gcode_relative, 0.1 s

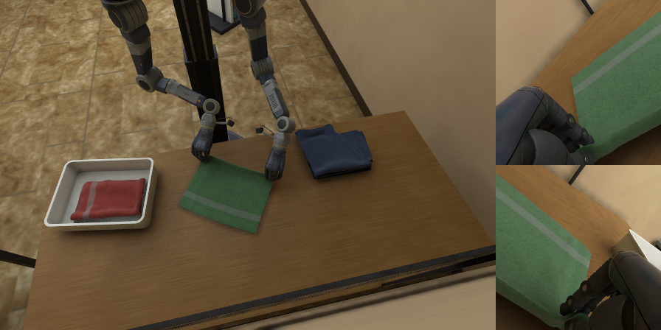R 380 -60 54, 23 -13 -96, 84 -48 26, 0, tips 13 35 124, 25 46 124, 4 50 126, -12 48 122, -28 53 108. L 529 199 54, 22 -14 -97, -84 48 -26, 1, tips 14 -35 125, 23 -51 126, 3 -50 126, -13 -47 122, -27 -49 110. Base. Camera 1041 16 1079, -50 9 -86, 20 98 -1

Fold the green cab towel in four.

T1 G91 G1 X-3.1 Y1.9 Z-5.8
T2 G91 G1 X-3.7 Y1.9 Z-5.8 A0.0 B0.0 C0.0 S0.0
